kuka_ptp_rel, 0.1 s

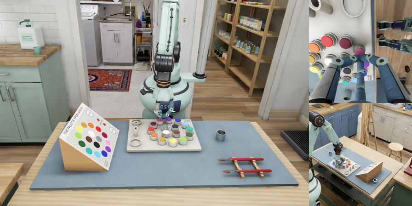R joints 11 14 134 3 25 -155, 323 -65 69, 1 0 -100, -78 63 -1, 1, tips 0 -9 145, 7 4 145, -7 4 145. Torso joints 285. Base. Camera 1213 -171 591, -89 7 -45, 6 100 3

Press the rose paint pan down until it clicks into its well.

PTP_REL {A1 0.30, A2 1.15, A3 0.09, A4 0.32, A5 -1.22, A6 -0.62}
GRIP(5.5)
